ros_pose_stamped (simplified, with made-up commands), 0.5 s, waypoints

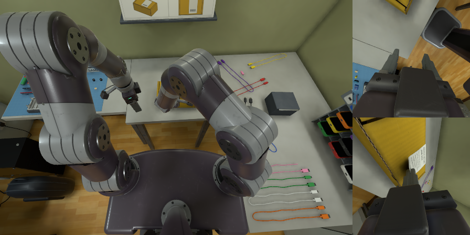R 473 -11 897, 69 -26 -67, 70 0 72, 0. L 380 188 946, 0 -9 -100, -94 -33 3, 64. Base. Head 0 63. Camera 6 1 1537, 45 0 -89, 0 -100 0
right_pose: {position: {x: 0.4730, y: -0.0108, z: 0.8973}, orientation: {x: 0.682, y: 0.610, z: 0.189, w: 0.357}}
right_gripper: {position: 0.0002}
left_pose: {position: {x: 0.3800, y: 0.1885, z: 0.9462}, orientation: {x: 0.815, y: -0.578, z: 0.026, w: 0.035}}
left_gripper: {position: 0.0639}
base: {forward: 0.0000, left: 0.0000, turn_left: 0.000}
head: {pan: 0.002, tilt: 1.100}

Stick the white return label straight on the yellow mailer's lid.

right_pose: {position: {x: 0.4682, y: -0.0107, z: 0.8986}, orientation: {x: 0.682, y: 0.611, z: 0.188, w: 0.356}}
right_gripper: {position: 0.0000}
left_pose: {position: {x: 0.3797, y: 0.1882, z: 0.9463}, orientation: {x: 0.815, y: -0.578, z: 0.026, w: 0.035}}
head: {pan: 0.004, tilt: 1.098}
